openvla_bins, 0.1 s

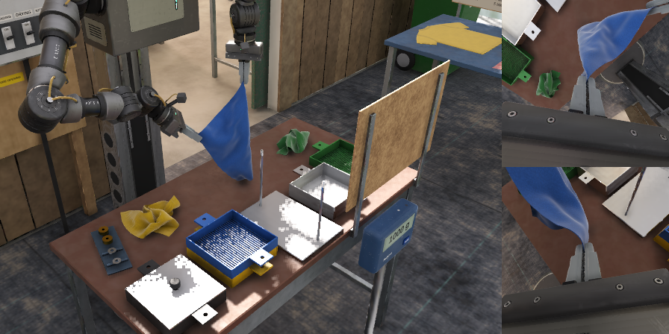R -170 -95 1670, 71 48 51, 25 51 -83, 2. L -21 -281 1690, -1 86 51, -98 -12 18, 2. Base. Camera 1049, 1 -83 -55

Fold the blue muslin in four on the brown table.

125 124 125 126 117 131 0 128 128 133 129 137 132 1 128 128 128
